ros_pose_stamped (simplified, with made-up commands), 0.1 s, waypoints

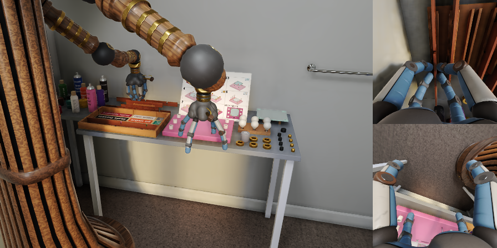R 409 -458 96, 0 0 -100, 0 100 0, 195, tips 0 -110 179, 109 0 179, 0 109 179, -109 0 179. L 785 250 39, 8 3 -100, -44 -89 -6, 21, tips 0 20 178, 20 0 178, 0 -20 179, -21 0 179. Base. Camera -559 -1001 653, 77 50 -40, 55 -84 2
right_pose: {position: {x: 0.4094, y: -0.4580, z: 0.0955}, orientation: {x: 0.000, y: -1.000, z: -0.001, w: 0.001}}
right_gripper: {position: 0.1954}
right_thumb: {thumb_x: 0.0000, thumb_y: -0.1096, thumb_z: 0.1789}
right_index: {index_x: 0.1094, index_y: 0.0000, index_z: 0.1790}
right_middle: {middle_x: 0.0000, middle_y: 0.1094, middle_z: 0.1790}
right_ring: {ring_x: -0.1094, ring_y: 0.0000, ring_z: 0.1790}
left_pose: {position: {x: 0.7854, y: 0.2502, z: 0.0389}, orientation: {x: -0.973, y: 0.229, z: -0.035, w: 0.023}}
left_gripper: {position: 0.0206}
left_thumb: {thumb_x: 0.0000, thumb_y: 0.0201, thumb_z: 0.1785}
left_index: {index_x: 0.0198, index_y: -0.0003, index_z: 0.1782}
left_middle: {middle_x: 0.0002, middle_y: -0.0201, middle_z: 0.1787}
left_ring: {ring_x: -0.0206, ring_y: 0.0002, ring_z: 0.1785}
base: {forward: 0.0000, left: 0.0000, turn_left: 0.000}

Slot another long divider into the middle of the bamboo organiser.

right_pose: {position: {x: 0.4091, y: -0.4580, z: 0.0958}, orientation: {x: 0.000, y: -1.000, z: 0.000, w: 0.001}}
left_pose: {position: {x: 0.7852, y: 0.2500, z: 0.0399}, orientation: {x: -0.973, y: 0.229, z: -0.035, w: 0.023}}
left_gripper: {position: 0.0077}
left_thumb: {thumb_x: 0.0000, thumb_y: 0.0135, thumb_z: 0.1786}
left_index: {index_x: 0.0141, index_y: -0.0003, index_z: 0.1784}
left_middle: {middle_x: 0.0002, middle_y: -0.0126, middle_z: 0.1789}
left_ring: {ring_x: -0.0135, ring_y: 0.0002, ring_z: 0.1787}
base: {forward: -0.0005, left: -0.0005, turn_left: 0.000}
